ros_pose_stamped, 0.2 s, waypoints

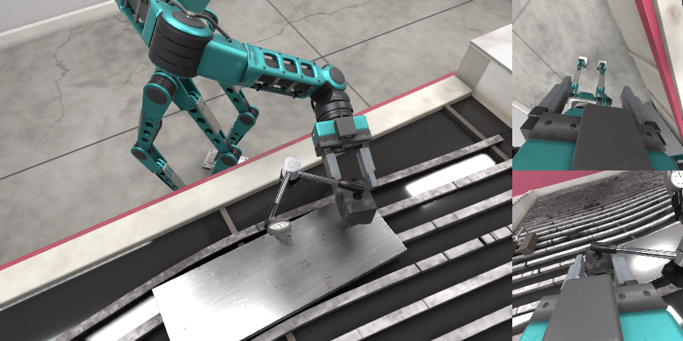R 585 -476 122, 46 -84 -28, -88 -48 1, 50. L 347 -30 271, 0 0 -100, 0 -100 0, 94. Camera 559 -883 711, -21 54 -82, 95 31 -4
right_pose: {position: {x: 0.5852, y: -0.4756, z: 0.1221}, orientation: {x: 0.688, y: -0.405, z: 0.516, w: 0.310}}
right_gripper: {position: 0.0499}
left_pose: {position: {x: 0.3466, y: -0.0302, z: 0.2715}, orientation: {x: -1.000, y: 0.000, z: 0.001, w: 0.000}}
left_gripper: {position: 0.0940}

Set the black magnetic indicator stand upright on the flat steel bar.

right_pose: {position: {x: 0.5538, y: -0.5148, z: 0.1265}, orientation: {x: 0.667, y: -0.428, z: 0.510, w: 0.334}}
right_gripper: {position: 0.0400}
left_pose: {position: {x: 0.3456, y: -0.0291, z: 0.2719}, orientation: {x: -1.000, y: 0.000, z: 0.000, w: 0.000}}
